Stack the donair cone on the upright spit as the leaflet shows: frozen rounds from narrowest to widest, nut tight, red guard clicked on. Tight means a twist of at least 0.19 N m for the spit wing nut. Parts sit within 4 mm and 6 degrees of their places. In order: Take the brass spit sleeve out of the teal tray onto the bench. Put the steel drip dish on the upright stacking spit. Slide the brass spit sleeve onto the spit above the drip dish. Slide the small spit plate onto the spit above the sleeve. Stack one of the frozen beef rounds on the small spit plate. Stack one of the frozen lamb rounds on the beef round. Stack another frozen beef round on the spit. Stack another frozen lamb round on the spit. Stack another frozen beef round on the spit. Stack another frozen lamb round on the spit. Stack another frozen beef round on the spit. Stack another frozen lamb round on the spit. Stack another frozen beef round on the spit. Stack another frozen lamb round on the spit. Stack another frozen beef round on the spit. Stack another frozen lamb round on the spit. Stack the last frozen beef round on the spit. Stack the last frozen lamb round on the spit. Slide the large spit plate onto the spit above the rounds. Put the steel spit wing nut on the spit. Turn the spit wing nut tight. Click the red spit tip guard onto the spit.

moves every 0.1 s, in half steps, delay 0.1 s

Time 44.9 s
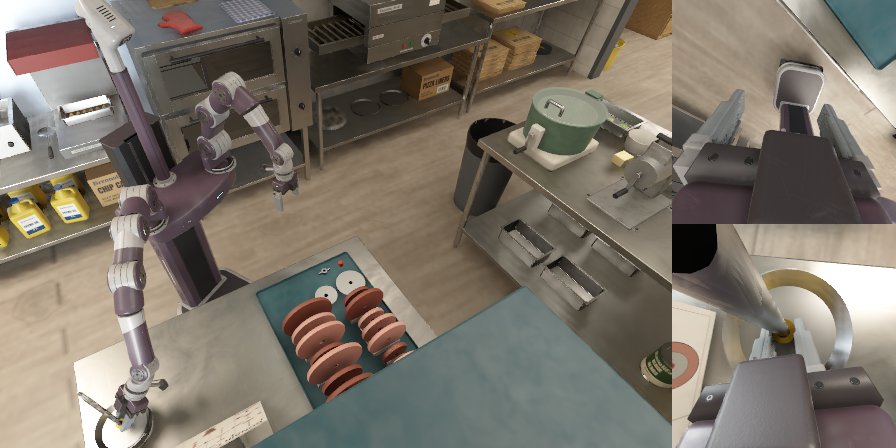C548 R334836338457577453426500567027e349742412 L452781529499600500450500414094e412673553

R499502504502500500517
hold
hold
hold
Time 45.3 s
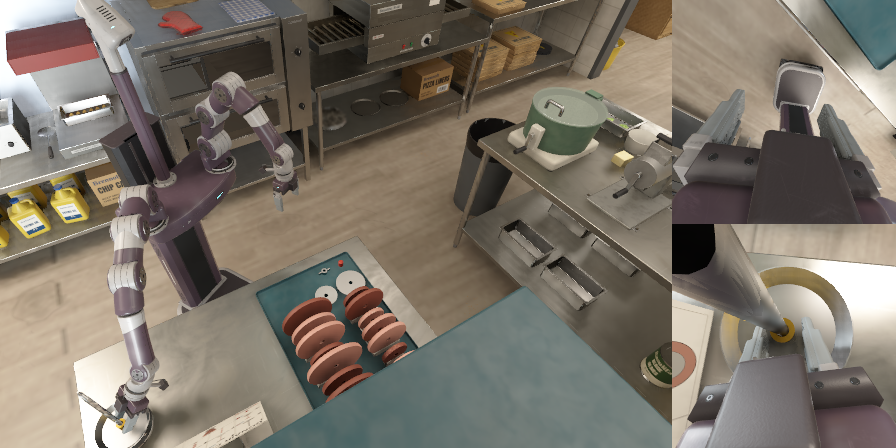C548 R334837338458578454426500567044e349743412 L452781528499600501450500414094e412673553

R501492506
R510476514
R518454522498500500540
R527434532498500500540
